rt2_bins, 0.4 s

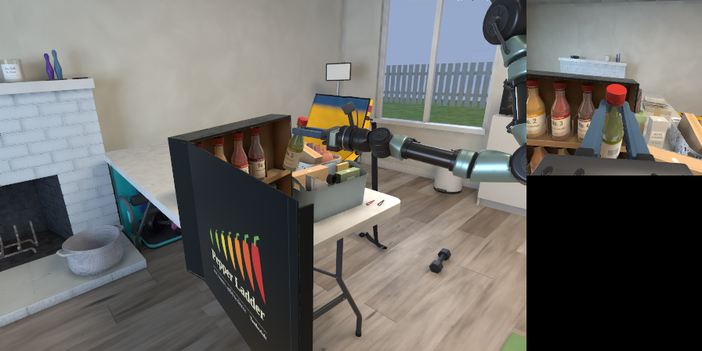R 496 196 1085, 98 20 5, 20 -98 0, 23. Camera -167 862 1271, 74 -58 -33, -63 -78 -5

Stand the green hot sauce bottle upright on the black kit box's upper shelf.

0 161 135 125 129 121 128 255
